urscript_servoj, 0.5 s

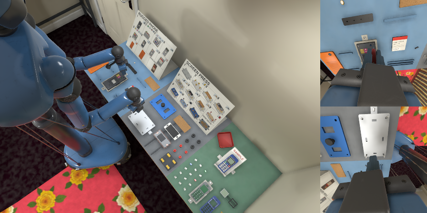R joints 12 -12 125 0 -112 69, 367 -271 135, 0 0 -100, -99 -15 0, 0. L joints -26 7 98 0 -103 8, 465 41 96, 0 -1 -100, -31 -95 1, 14. Torso joints 792. Base. Camera 151 -775 1407, 25 31 -92, 79 -62 0
servoj([0.2062, -0.2161, 2.1895, -0.0006, -1.9532, 1.2100]) # right
rq_move(255) # right
servoj([-0.4492, 0.1196, 1.7153, -0.0043, -1.8057, 0.1321]) # left
rq_move(218) # left
set_torso([0.792])
set_base([0.000, 0.000, 0.0000])

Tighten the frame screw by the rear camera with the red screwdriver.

servoj([0.2061, -0.2159, 2.1900, -0.0006, -1.9540, 1.2103]) # right
rq_move(254) # right
servoj([-0.4576, 0.1183, 1.7098, -0.0076, -1.8068, -0.5172]) # left
rq_move(254) # left
set_base([0.000, 0.000, 0.0001])
